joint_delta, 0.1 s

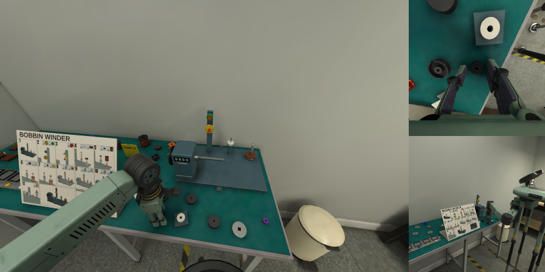R joints -111 91 82 140 82 94 45, 458 206 26, 0 0 -100, -96 -28 0, 42. Torso joints 608. Base. Camera 243 12 554, 80 11 -58, 14 -99 0

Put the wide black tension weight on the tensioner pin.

R499496510502511496500500
